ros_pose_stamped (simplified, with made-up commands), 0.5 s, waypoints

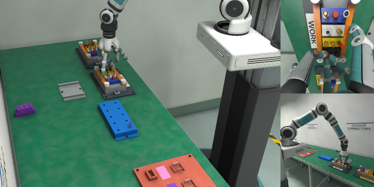R 523 -281 81, 1 0 -100, 69 -72 1, 4, tips 0 -10 145, 89 -29 145, 7 9 145, -6 8 146, -100 -32 140. Base. Camera 797 1234 884, -23 -81 -53, -97 26 3
pose: {position: {x: 0.5234, y: -0.2809, z: 0.0805}, orientation: {x: 0.927, y: 0.374, z: 0.003, w: 0.004}}
gripper: {position: 0.0044}
thumb: {thumb_x: 0.0000, thumb_y: -0.0095, thumb_z: 0.1451}
index: {index_x: 0.0893, index_y: -0.0285, index_z: 0.1447}
middle: {middle_x: 0.0067, middle_y: 0.0090, middle_z: 0.1448}
ring: {ring_x: -0.0059, ring_y: 0.0078, ring_z: 0.1455}
little: {little_x: -0.0999, little_y: -0.0323, little_z: 0.1400}
base: {forward: 0.0000, left: 0.0000, turn_left: 0.000}

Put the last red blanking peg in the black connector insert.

pose: {position: {x: 0.5216, y: -0.2794, z: 0.0680}, orientation: {x: 0.927, y: 0.374, z: 0.001, w: 0.002}}
gripper: {position: 0.0152}
thumb: {thumb_x: 0.0000, thumb_y: 0.0145, thumb_z: 0.1271}
index: {index_x: 0.0894, index_y: -0.0284, index_z: 0.1446}
middle: {middle_x: -0.0087, middle_y: -0.0095, middle_z: 0.1276}
ring: {ring_x: 0.0095, ring_y: -0.0105, ring_z: 0.1287}
little: {little_x: -0.0997, little_y: -0.0323, little_z: 0.1405}
